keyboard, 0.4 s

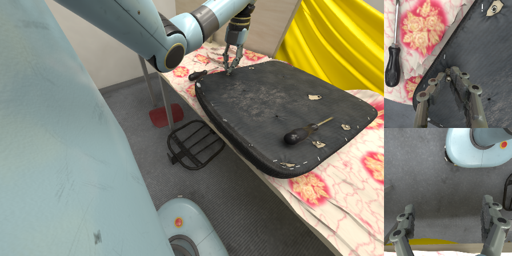R 253 361 -198, 0 100 0, -55 0 83, 104. L 158 268 539, 0 100 0, 82 0 -58, 9. Camera 1104, 0 78 62, 100 0 0

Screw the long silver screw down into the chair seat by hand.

L> d1 r1 k1 q50 z8
